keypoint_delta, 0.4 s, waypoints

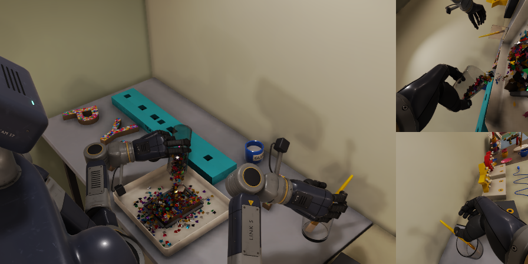R 296 742 759, 61 47 64, 71 4 -71, 32, tips 15 23 124, 21 71 125, 4 70 125, -12 71 122, -28 73 109. L -73 814 1011, 72 44 54, -67 65 36, 51, tips 15 -12 125, 24 -77 125, 7 -80 125, -10 -43 56, -22 -42 51. Base. Camera 926, -1 59 80, 100 2 0

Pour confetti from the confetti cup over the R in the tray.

R500501502497501502503501496t500500500i500500500m500499500r500500500l500500500 L508499513510493492490511504t500486499i499505499m500506499r501501500l500500500 B500500500
